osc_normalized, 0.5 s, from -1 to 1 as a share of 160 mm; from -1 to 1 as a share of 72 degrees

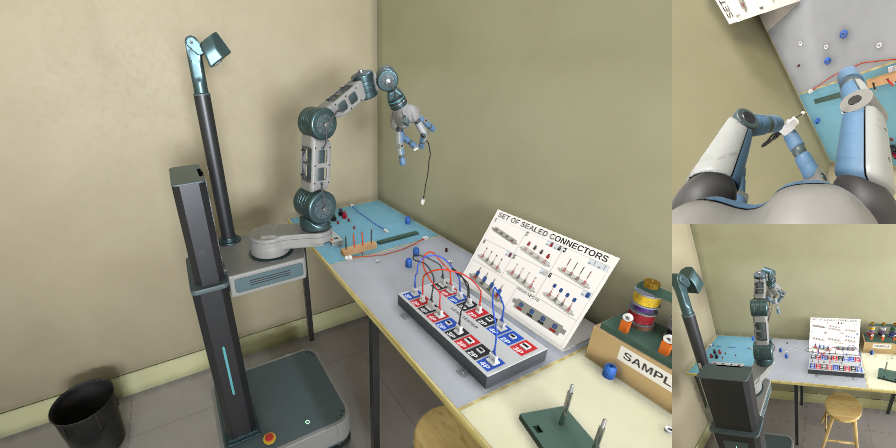R 623 -63 448, 47 -5 -88, -24 95 -18, 7, tips 0 -13 156, 97 0 156, 0 13 156, -102 0 154. Base. Camera -172 -1147 731, 36 84 -40, 91 -41 -5

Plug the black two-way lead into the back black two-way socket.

[-0.449, -0.699, -0.146, 0.016, 0.049, -0.189, 1.00, 0.000, 0.000, 0.000, 0.000, 0.000, 0.000, 0.000, 0.000, 0.000, 0.000, 0.000, 0.000, 0.000, 0.000, 0.000]
